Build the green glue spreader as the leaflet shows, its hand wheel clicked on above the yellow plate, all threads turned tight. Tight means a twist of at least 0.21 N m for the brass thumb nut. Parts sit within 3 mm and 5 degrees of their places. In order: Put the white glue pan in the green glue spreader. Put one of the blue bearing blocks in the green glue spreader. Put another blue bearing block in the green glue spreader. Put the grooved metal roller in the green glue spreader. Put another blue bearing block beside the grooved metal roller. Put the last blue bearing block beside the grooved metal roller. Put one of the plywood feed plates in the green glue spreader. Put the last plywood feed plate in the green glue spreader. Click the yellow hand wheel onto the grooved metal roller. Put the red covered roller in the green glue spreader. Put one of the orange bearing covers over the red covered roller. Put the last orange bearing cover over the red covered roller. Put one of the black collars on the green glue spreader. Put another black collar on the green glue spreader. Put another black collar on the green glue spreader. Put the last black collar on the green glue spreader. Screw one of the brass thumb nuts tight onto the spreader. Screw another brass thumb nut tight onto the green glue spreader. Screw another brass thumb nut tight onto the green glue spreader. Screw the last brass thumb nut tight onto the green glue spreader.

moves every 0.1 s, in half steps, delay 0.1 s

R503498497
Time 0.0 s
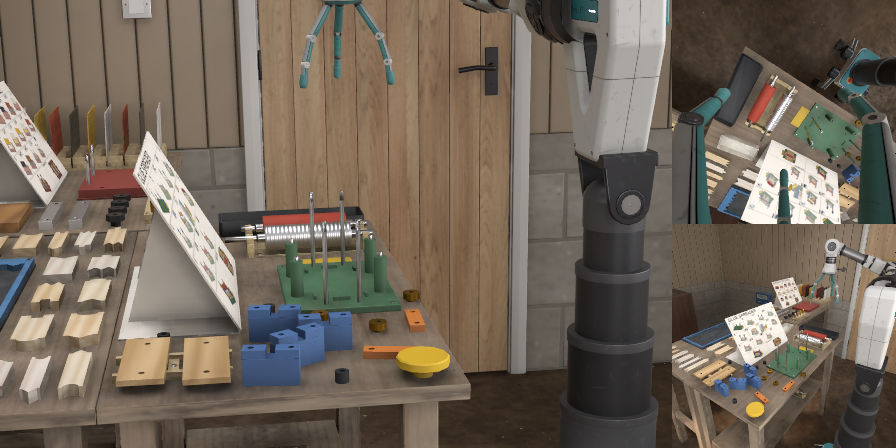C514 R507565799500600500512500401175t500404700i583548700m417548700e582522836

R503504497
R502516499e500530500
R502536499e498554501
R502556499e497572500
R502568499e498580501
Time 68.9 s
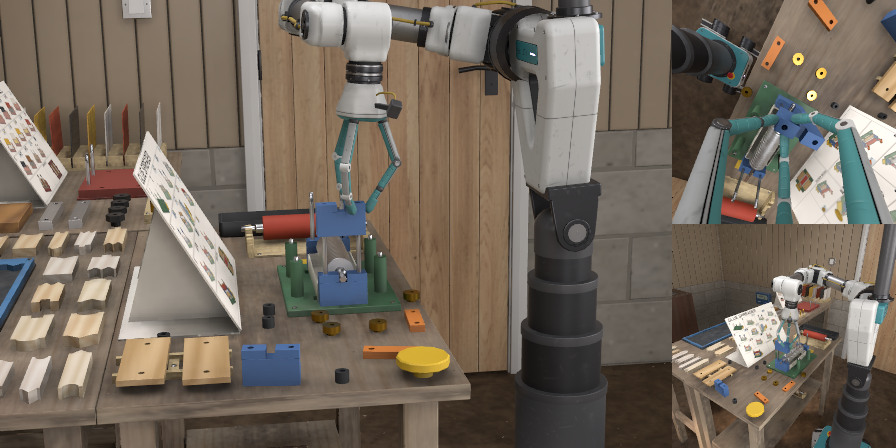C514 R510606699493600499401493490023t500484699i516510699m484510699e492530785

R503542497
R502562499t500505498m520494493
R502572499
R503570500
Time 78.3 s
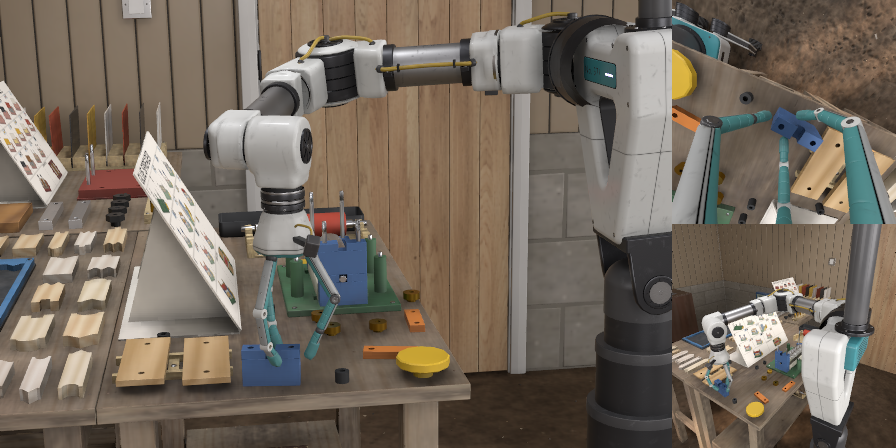C514 R483639618500600500400500502038t500474700i522513700m478513700e501551704

Rt500503500i499499500m502499500
Rt500505498i494497498m506497498
Rt500508497i490494496m511494496
Rt500508498i491494497m510495497
Rt500508498i490494497m510494497
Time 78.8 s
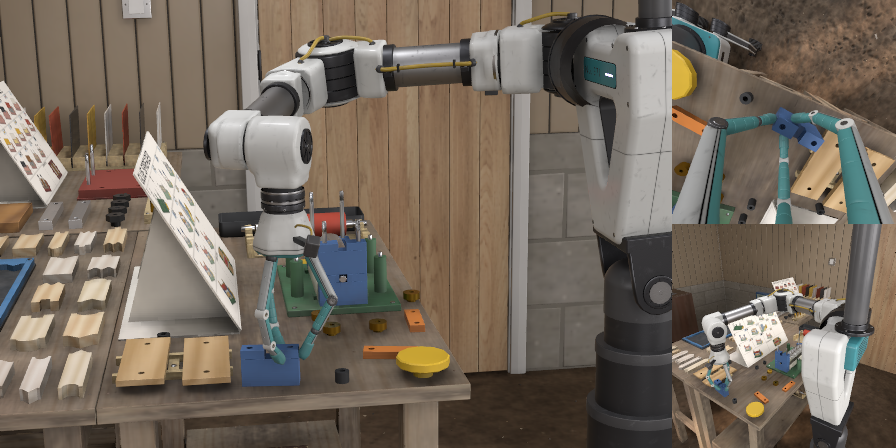C514 R483639618500600500400500502025t500481699i516509699m483509699e501551704

Ri489494497m511494497
Ri489495497
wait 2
R503476503500508500500
R503454513500518500500
R504438547500540500500
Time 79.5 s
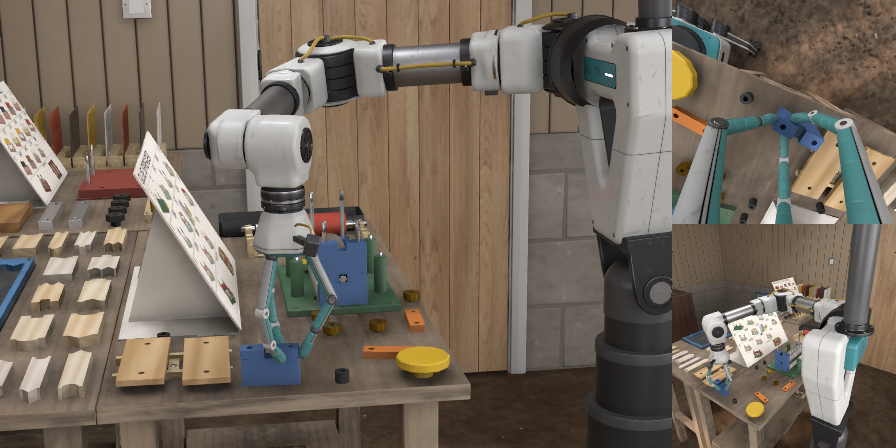C514 R483636618500600500400500506024t500482699i516509699m483509699e501550704

R506436583500560500500
R507438614499576498500t500507498i488494496m512494496
R509440628500584497500t500509498i486493495m513493495e549468622
R509440634500586497500t500510497i485492494m515492494e557468623
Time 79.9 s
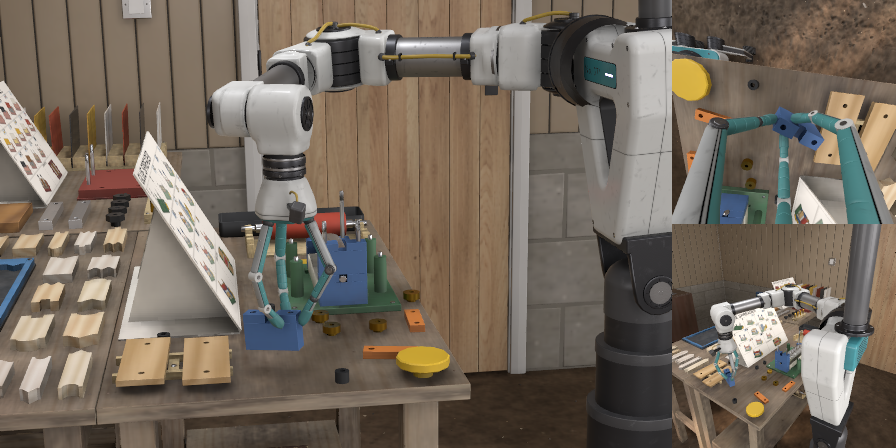C514 R484627633500600499408501540024t500482698i516509699m484509699e506545719

R510442635503588497500i484492494m516491494
R511442634503588497500
R510442632503588497500
R510440632503588497500
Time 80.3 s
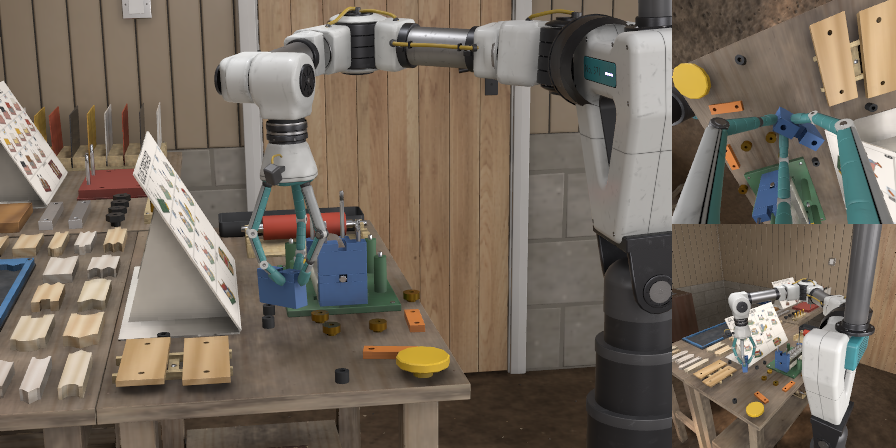C514 R485618654501600500436501577023t500483698i516509699m484509699e516541737

R509442634503588497500
R510442635504588499500
R509440634504586499500e591486588
R510440635504586499500m517493494e590484578
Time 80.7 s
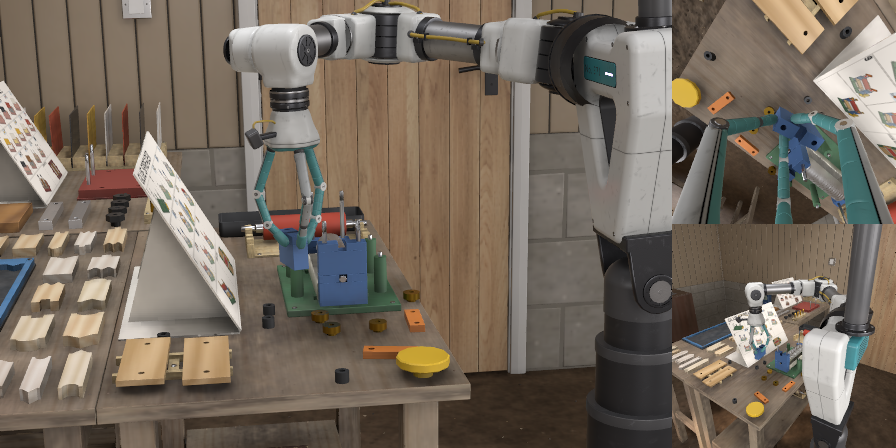C514 R486609678502600500484500599023t500483698i516509699m484509699e530539752

R509442634503586497500
R509444634503588497500
R510448635504588499500
R510454638506588498500
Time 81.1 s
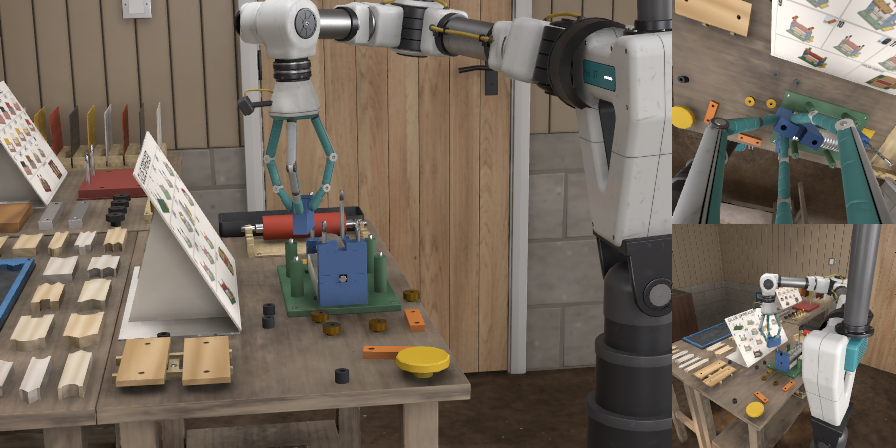C514 R487601697503600500525500597023t500483698i516509699m484510699e544538763

R511462640506588498500
R511470642506590498500e584508541
R509478644506590498500
R511484645506588498500
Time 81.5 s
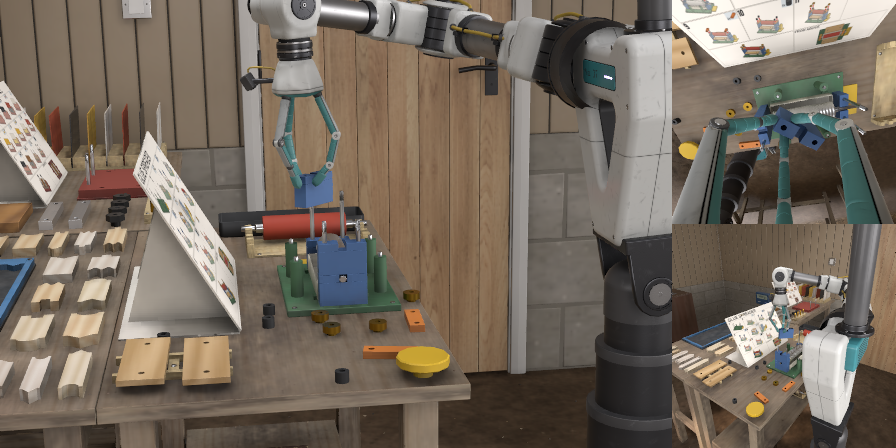C514 R489596719504600500567497574023t500483698i516509699m484510699e557539770

R511492645506588498500
R511494642507584499500t500508498i483493494
R510496635507582499500
R510498617506570500500
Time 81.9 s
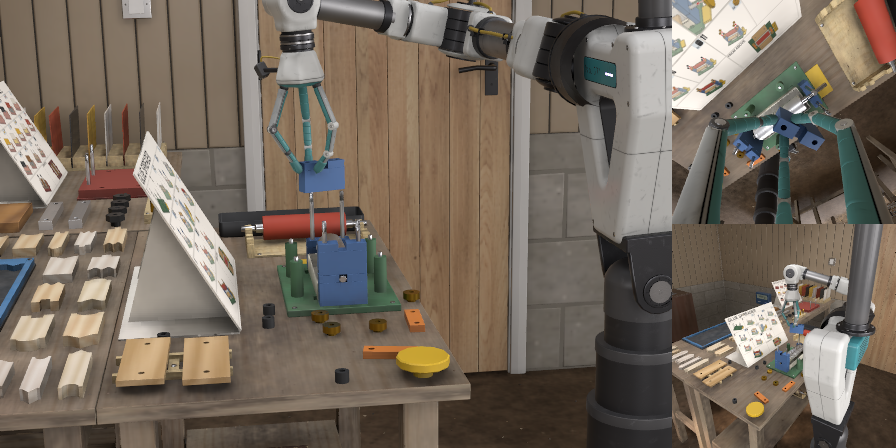C514 R490596741506600500593495537023t500483698i516510699m484510699e567542773

R508500591504556499500
R506508558503536500500
R505512533503522500500
R502512514503510500500
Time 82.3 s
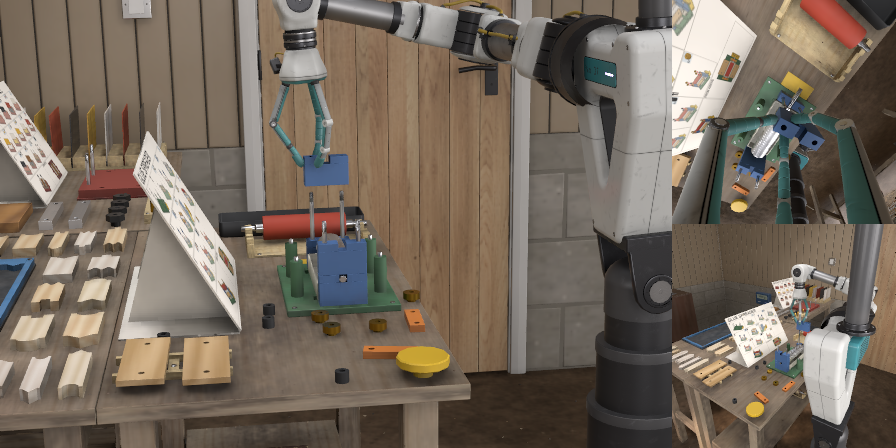C514 R491597753506600500599494512023t500483698i516510699m484510699e571543775

hold
hold
R503498497
hold
hold
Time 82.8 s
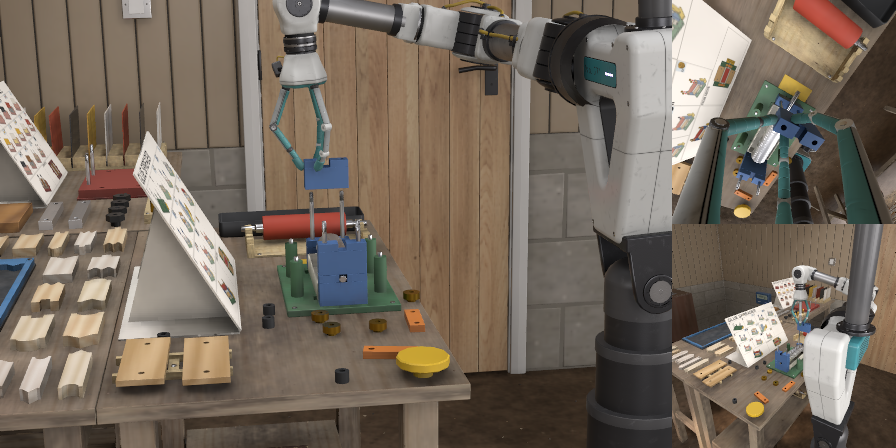C514 R491598754506600501599494510023t500483698i516510699m484510699e572543775

hold
R502498499
R502502499499500498500
R502506499
R503508497m518493493
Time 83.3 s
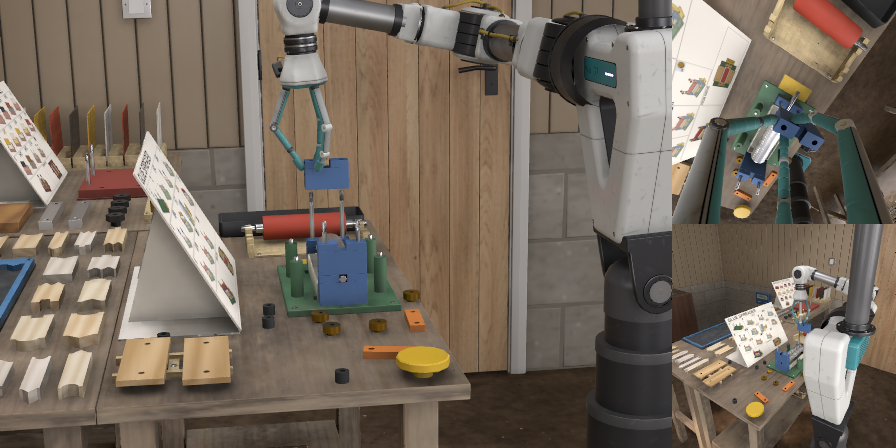C514 R491599755506600500599494510023t500483698i516510699m484510699e572543775

R503510497
R503510497
R503510497
R503510497
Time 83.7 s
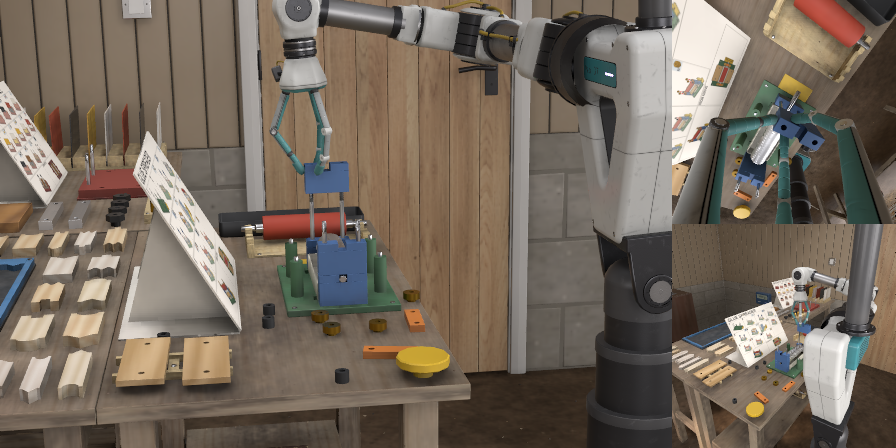C514 R491601754507600500599493510023t500483698i516509699m484510699e572543775

R503510497i482493494
R503510497
R502510499
R502510499
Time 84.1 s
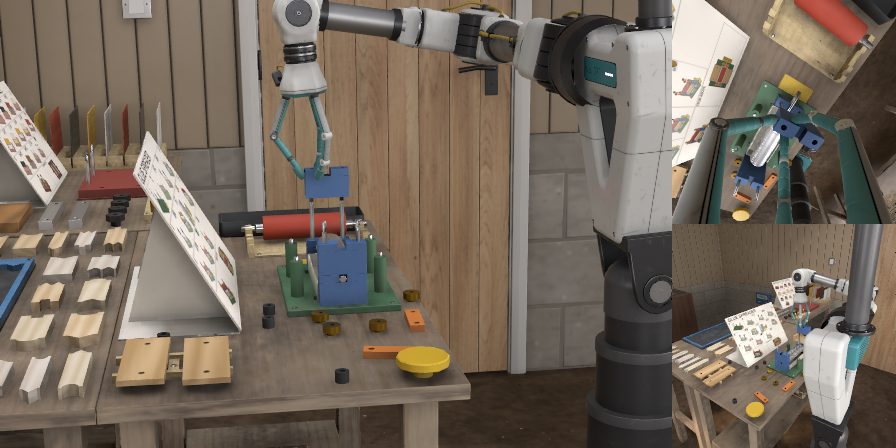C514 R491603754507600500599493510023t500483698i516510699m484510699e572544775

R503510497
R503510497
R503510497
R503508497
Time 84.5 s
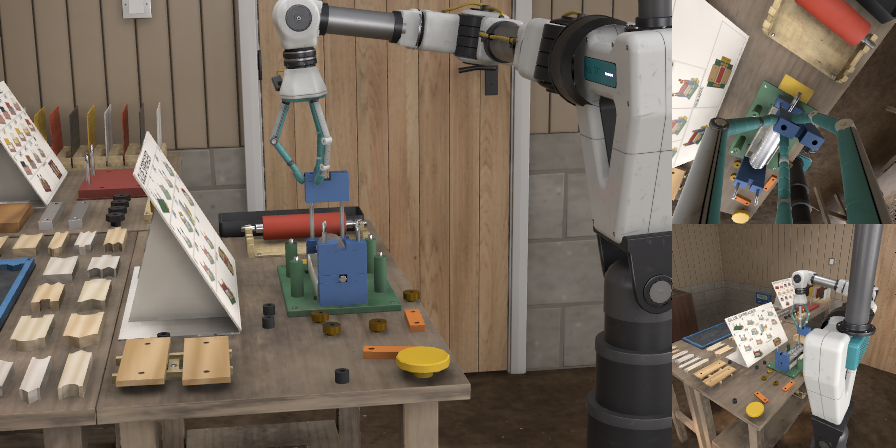C514 R491605754507600500599494510023t500483698i516510699m484510699e572544775

hold
R502496499t500507499i482494494m517494494
hold
hold
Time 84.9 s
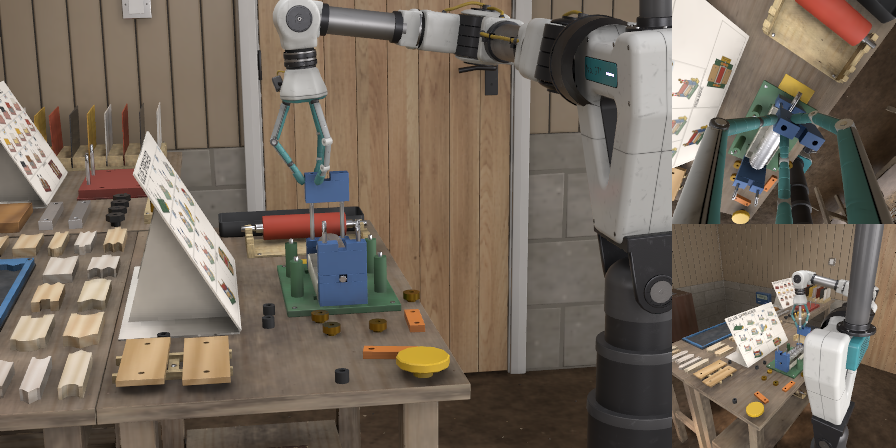C514 R491605754506600500599494510023t500483699i516510699m484510699e572544775

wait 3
R504498499
R506498498
R506500498
R504500499
R503500500
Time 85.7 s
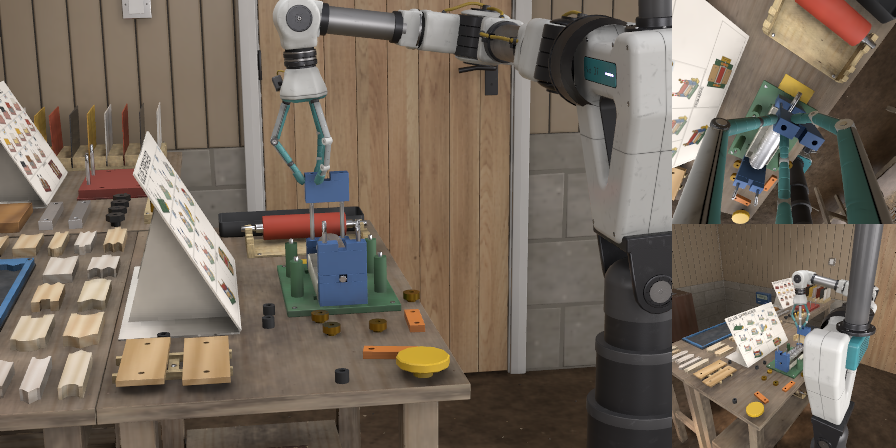C514 R491605754506600500599494510023t500483699i516510699m484510699e573544775

hold
R502500499
R502500496
hold
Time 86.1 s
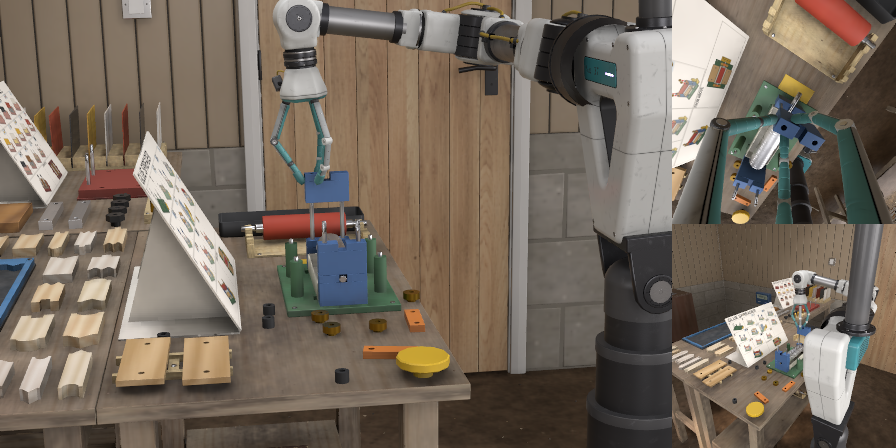C514 R491605754506600500599494510023t500483699i516510699m484510699e572544775

R502504496
R503506497
R504508499
R503508500
R502498499
R502496499
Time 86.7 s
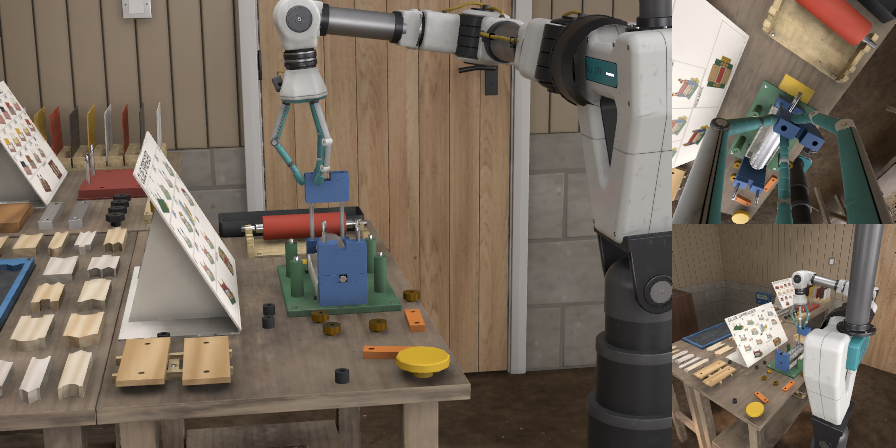C514 R491605754506600500599494510023t500483699i516510699m484510698e572544775

hold
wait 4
R503498497
R506500498
R504500499
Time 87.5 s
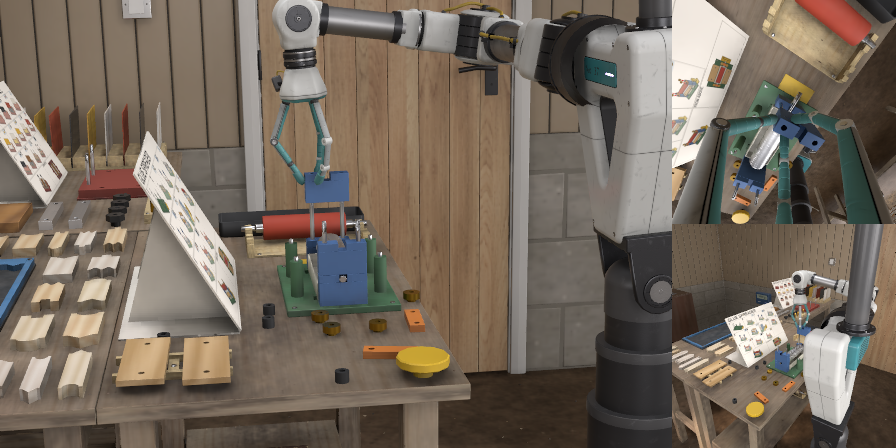C514 R491605754507600500599494510023t500483699i516510699m484510699e572544775

hold
R503500500
R500500500
R500500497m517495495
R500500494
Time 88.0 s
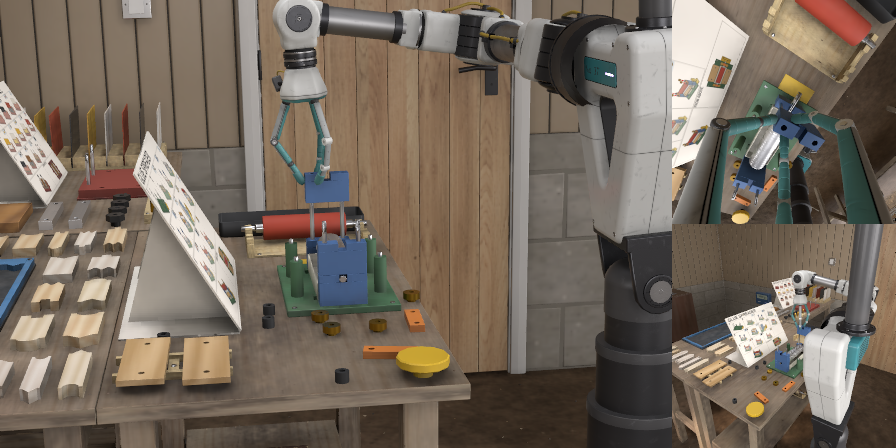C514 R491605755506600500599494510023t500483699i515510699m484510699e572544775

R503500495
R505500496
R504504499t500506498m518494494
R503508500
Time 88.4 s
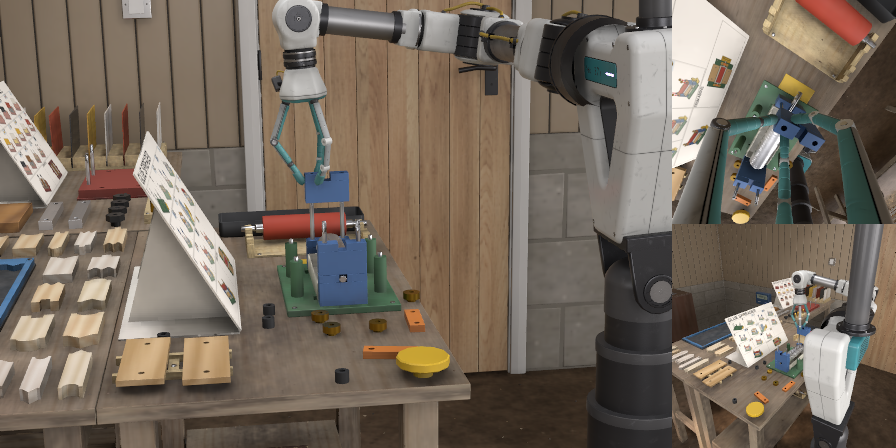C514 R491605754506600500599494510023t500483699i515510699m484510699e572544775

R503510500
hold
R503498497
hold
hold
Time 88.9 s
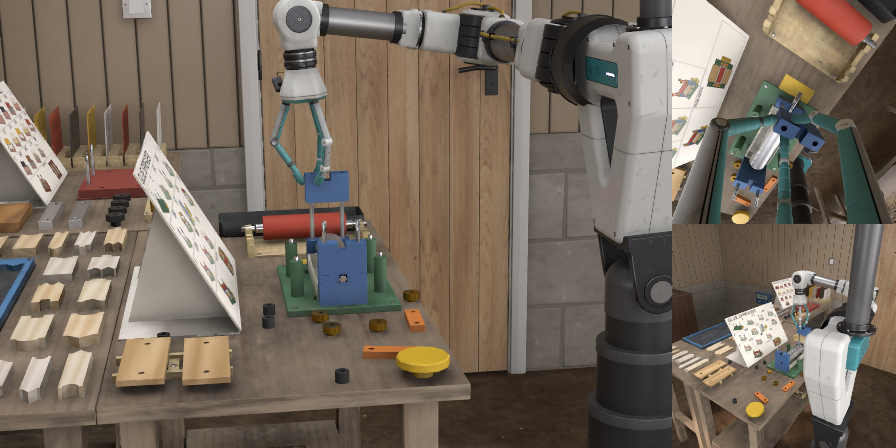C514 R491605754506600500599494510023t500483699i516510699m484510699e572544775

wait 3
R506500498
hold
R507500496
R507502499
hold
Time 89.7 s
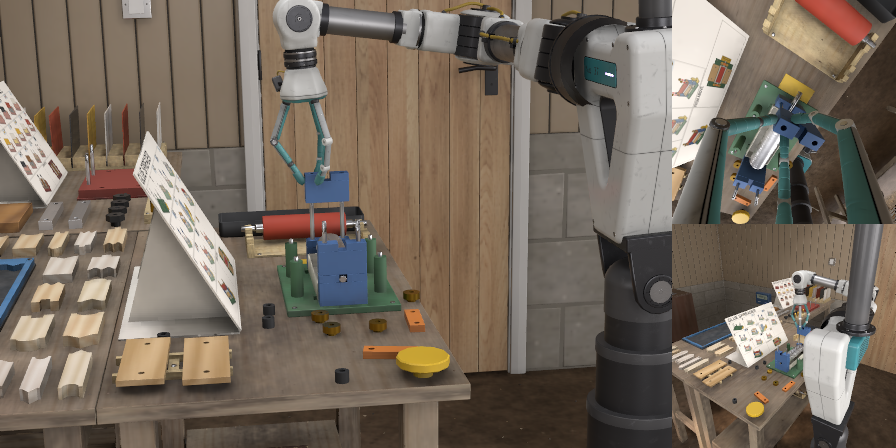C514 R491605754506600500599494510023t500483699i516509699m484510699e573544775

R504502502
hold
R502502499
hold
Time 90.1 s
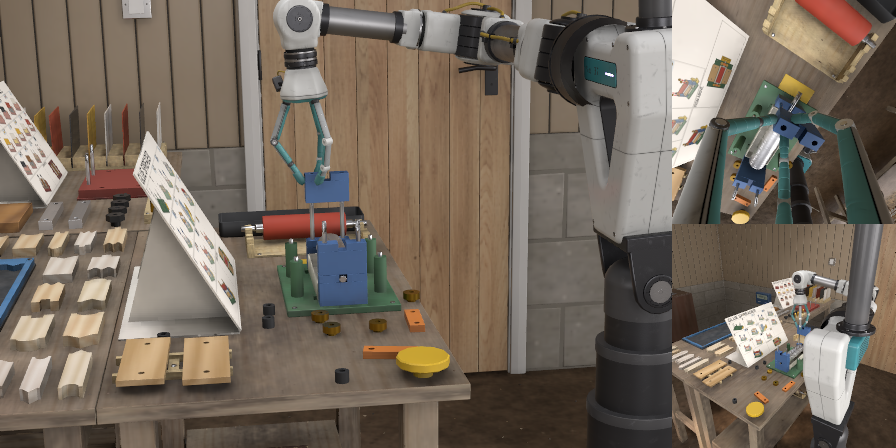C514 R491605754506600500599494510023t500483699i516510699m484510699e573544775

R502502496
R503502495
hold
R506502495
R506506498
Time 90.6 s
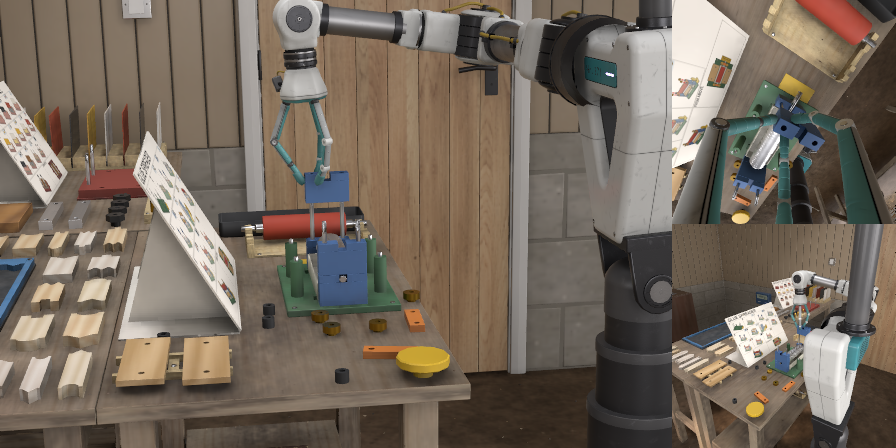C514 R491605754506600500599494510023t500483699i516510699m484510699e572544775

R506510500
R504510502
hold
R503498497
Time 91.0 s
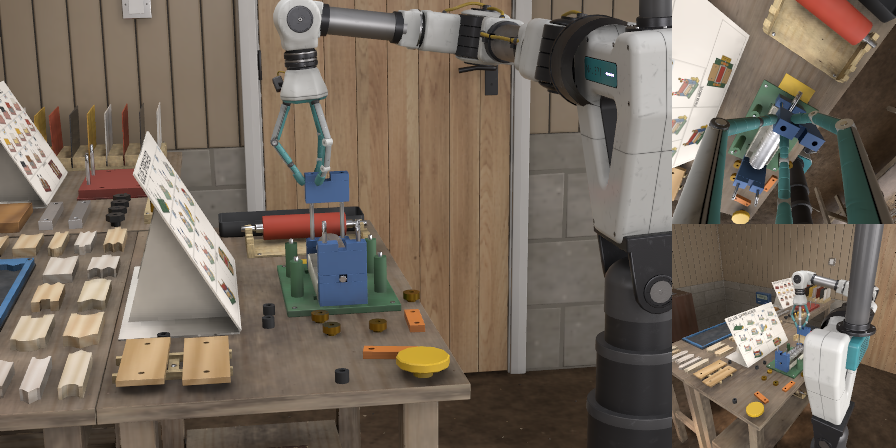C514 R491605754506600500599494510023t500483699i515509698m484510699e573544775

R505498496
hold
Ri481495494m517495495
hold
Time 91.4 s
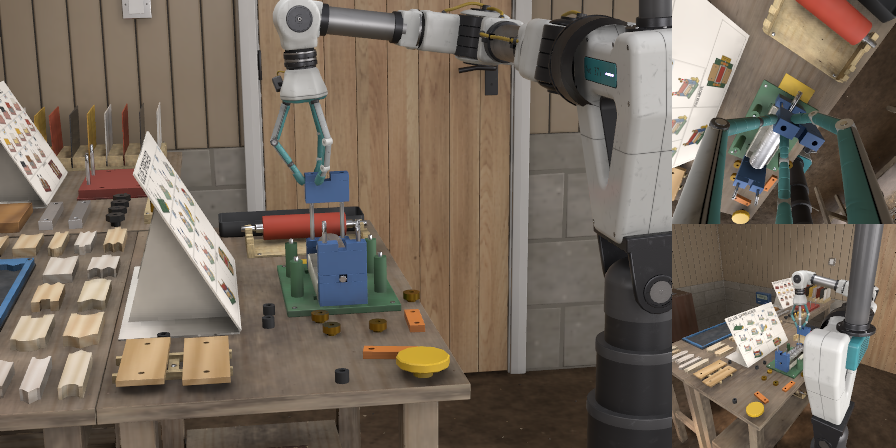C514 R491605754506600500599494510023t500483699i516509698m484510699e572544775

Rm518495495
R507500496
hold
R507502496
R509502498
R507502499
R506502500
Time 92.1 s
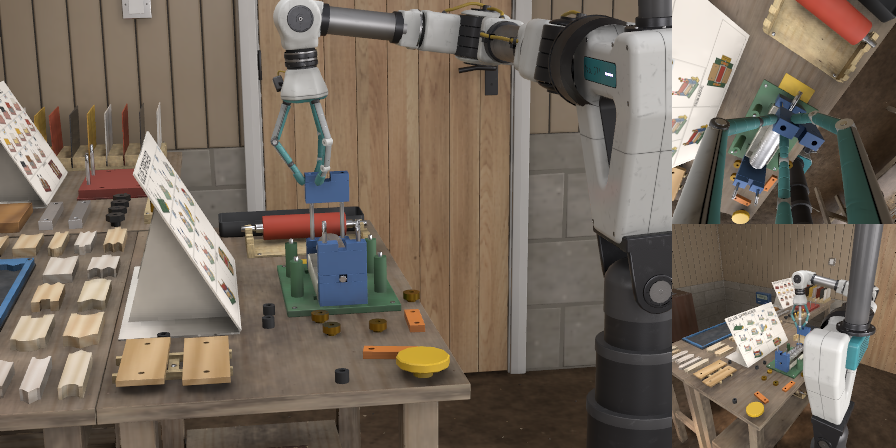C514 R491605754506600500599494510023t500482699i516509698m484509699e573544775

R503502500
R502502499
R502502496
R503502495
R505502493
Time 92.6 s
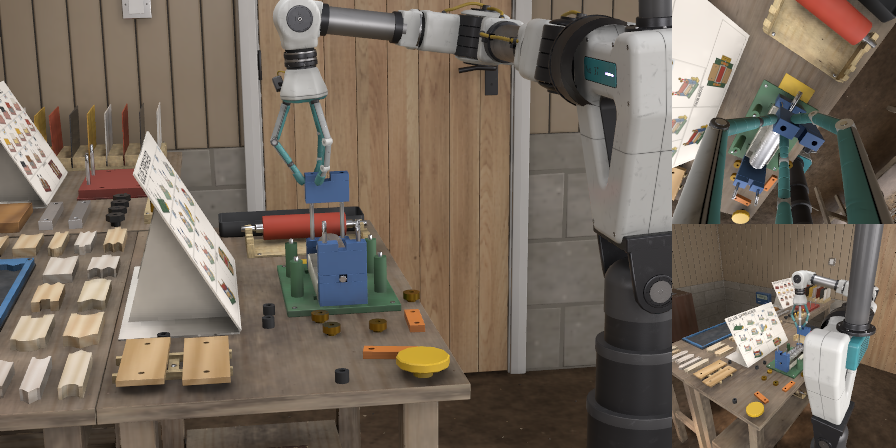C514 R491605754506600500599494510023t500483699i515509698m484510699e572544775

R508502493
R509502495t500506499m519495494
R509502498
R510504499
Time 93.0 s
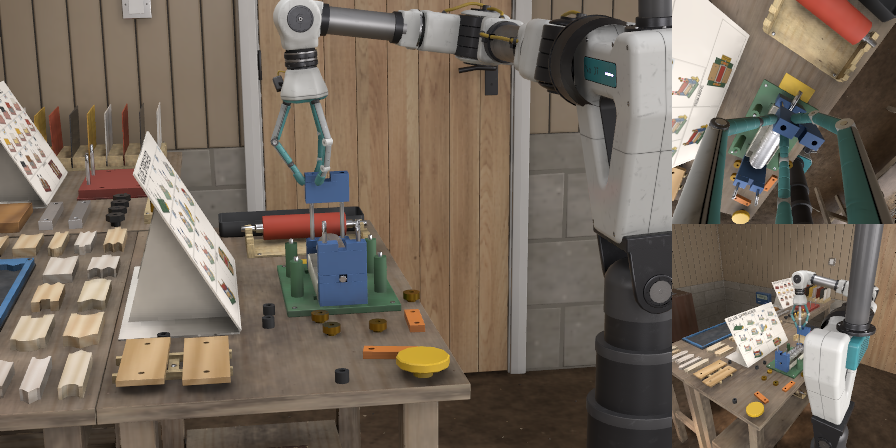C514 R491605754506600500599494510023t500482699i516509698m485509699e573544775

R507508499
R504510499t500507498i481496494m517496494
hold
hold
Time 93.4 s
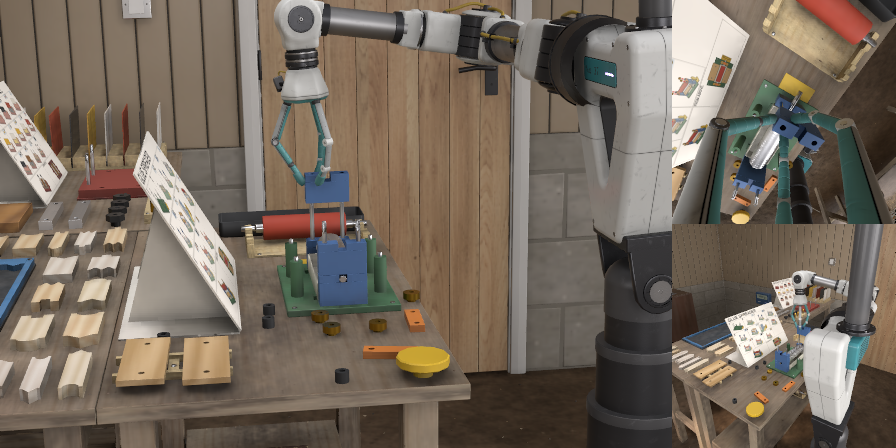C514 R491605754506600500599494510023t500482699i516509698m485509699e573544775

R502496499500500500500
hold
hold
hold
hold
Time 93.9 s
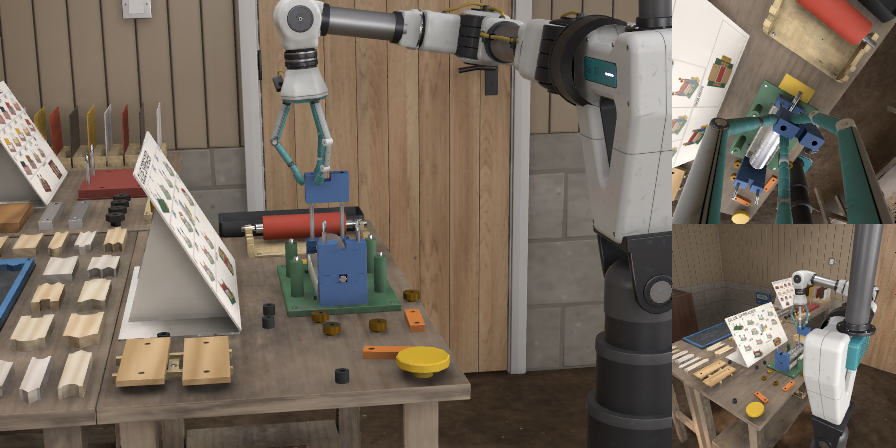C514 R491605754506600500599494510023t500482699i516509698m484509699e573544775

hold
R506498498
hold
R506500498
hold
R506500500
R503500500
hold
R502500499
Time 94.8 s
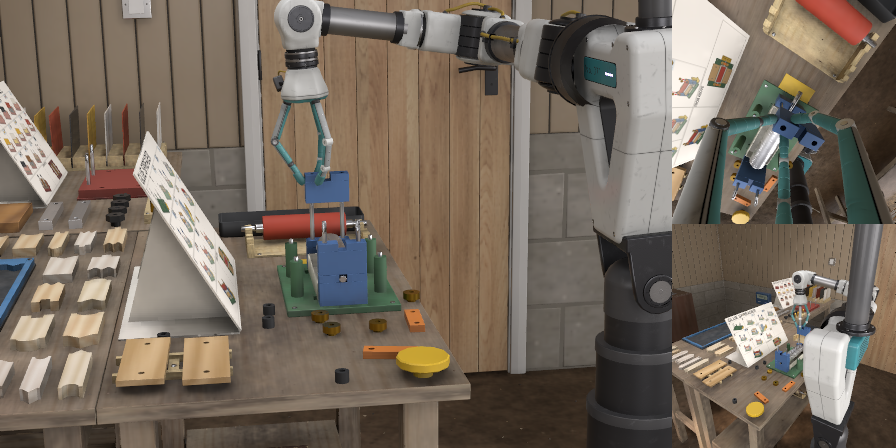C514 R491605754506600500599494510023t500482699i516509698m484509699e573544775

R500500497
R500500494
R502500493
R505500493
R507500496
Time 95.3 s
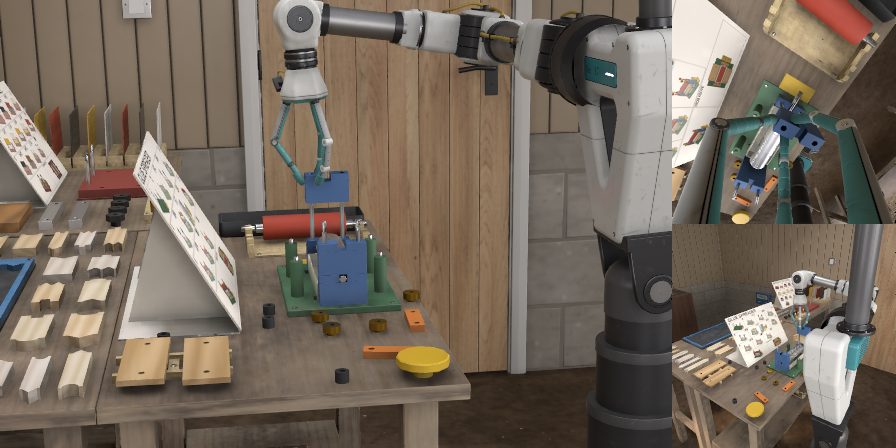C514 R491605754506600500599494510023t500483699i516510698m484510699e573544775

R509500498m519495494
R508500501
R507500502
R505502503i482496495m517496494
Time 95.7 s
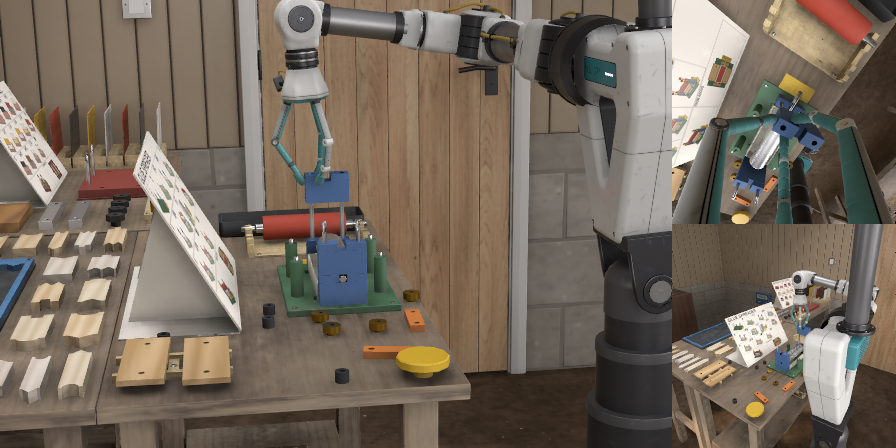C514 R491605754506600500599494510023t500482699i516509698m484509699e573544775

R503506500
R503508497
hold
R503496500
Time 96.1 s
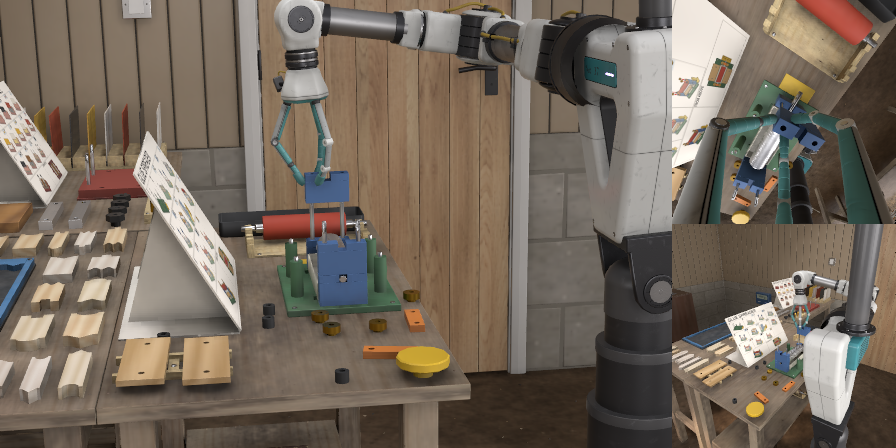C514 R491605754506600500599494510023t500482699i516509698m484509698e573544775

R504498502
hold
hold
hold
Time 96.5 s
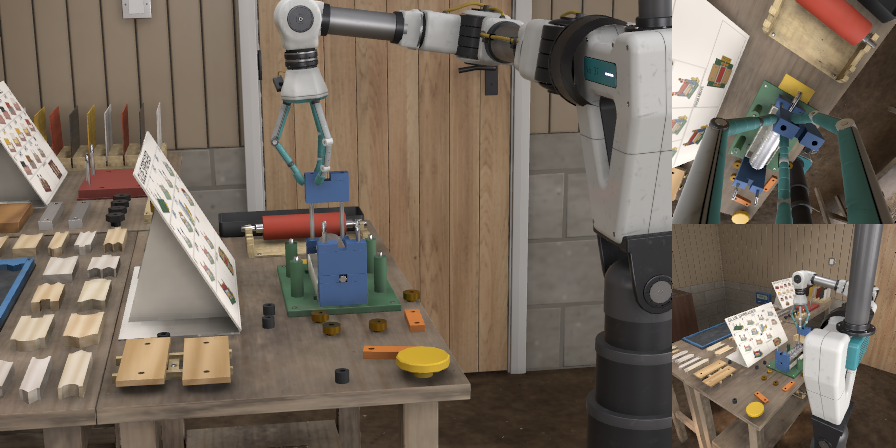C514 R491605754506600500599494510023t500482699i516509698m484509698e573544775

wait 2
R507500499
hold
R508502501
R507502502
R505502503
hold
R503502500
R502502499
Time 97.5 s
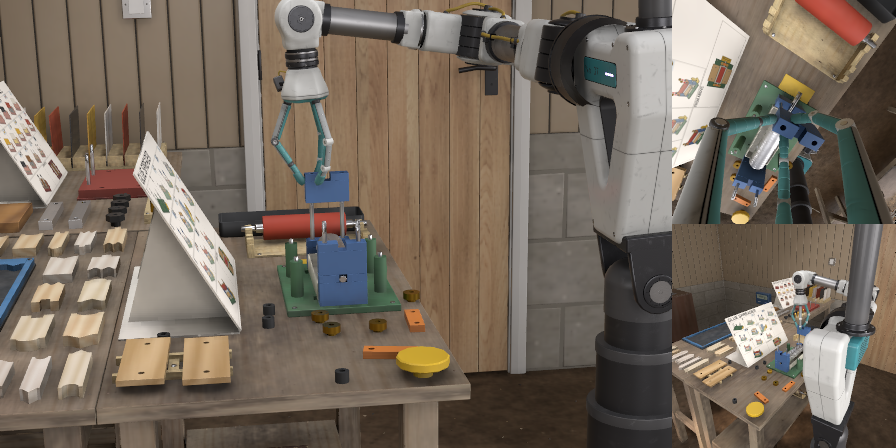C514 R491605754506600500599494510023t500482699i516509698m484509698e573544775

R502502496
hold
R506502495
R507502496
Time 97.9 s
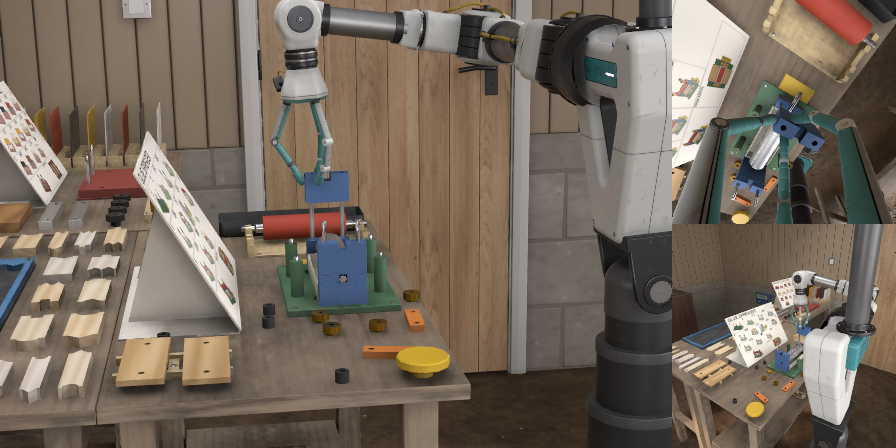C514 R491605754506600500599494510023t500482699i516509698m484509698e573544775

R510502499
R510502502
R508502503
R507502505
